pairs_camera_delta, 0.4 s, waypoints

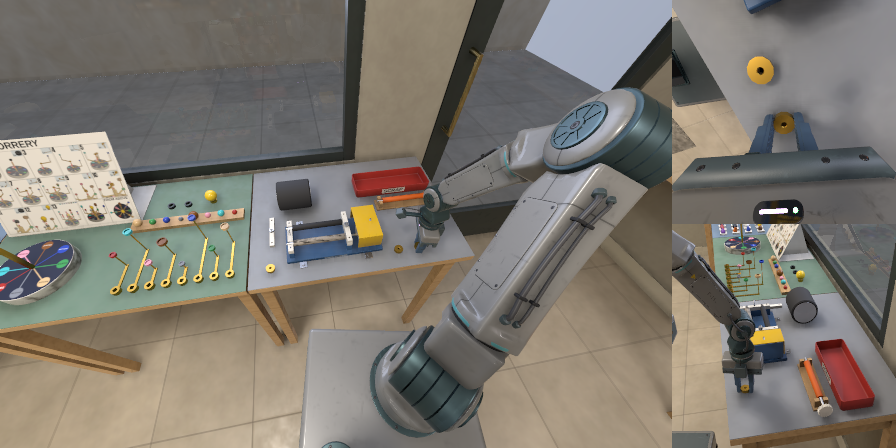R 271 70 813, 0 62 78, 9 -78 62, 26. Base. Camera 695, 0 -62 -79

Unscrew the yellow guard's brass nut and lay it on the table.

position x=+0 y=+0 z=+0 rotation rx=+0.0 ry=+0.0 rz=+0.1 grip=+59 | base forward=+0 left=+0 turn_left=+0.0
